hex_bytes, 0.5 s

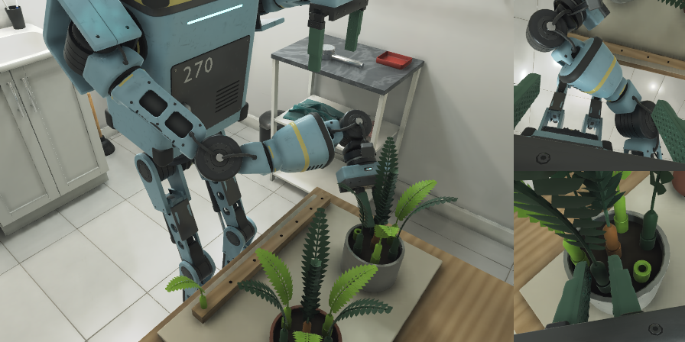R 250 603 597, 18 58 -79, -98 0 -22, 19. L 135 274 685, 0 100 0, -65 0 -76, 110. Base. Camera 730, 0 62 79, 100 0 0

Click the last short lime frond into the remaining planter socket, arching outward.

79280B7158177FF7F5D48800800800800800800000800800800
